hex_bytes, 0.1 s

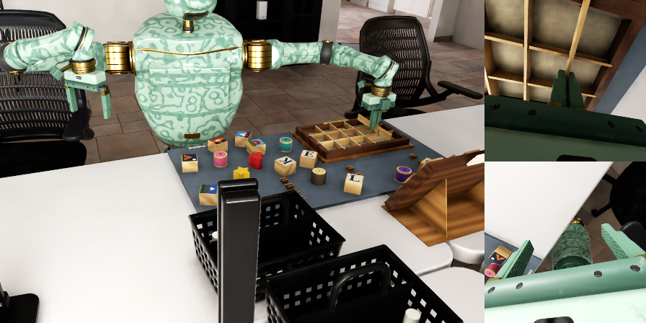R -435 486 1149, 0 100 -1, -93 0 38, 110. L 496 622 1395, 1 100 -1, 93 0 36, 3. Base. Camera 681, 1 49 87, 100 -3 0

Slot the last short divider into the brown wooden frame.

8008008008008008000007FF80B81B800800800FFB800800800
